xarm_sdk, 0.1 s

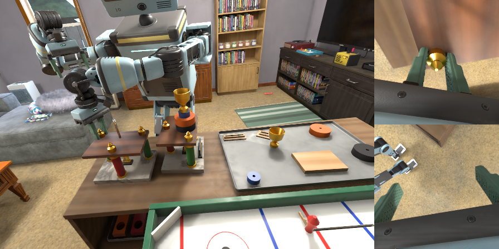R 361 -266 1140, 12 23 -97, 88 -47 0, 110. L 556 -64 949, 0 0 -100, 98 -22 0, 27. Base. Camera 1020 423 1301, -82 -25 -52, -23 97 -10
right.set_servo_cartesian([361.3, -266.3, 1139.7, 179.8, -14.9, 62.1])
right.set_gripper_position(850)
left.set_servo_cartesian([555.9, -63.8, 949.3, -180.0, 0.2, 77.3])
left.set_gripper_position(207)
base.move(0.0, 0.0, 0.0)

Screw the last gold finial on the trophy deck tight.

right.set_servo_cartesian([361.6, -266.2, 1139.9, 179.8, -14.9, 62.1])
left.set_servo_cartesian([555.9, -63.7, 949.3, -180.0, 0.2, 50.8])
left.set_gripper_position(188)
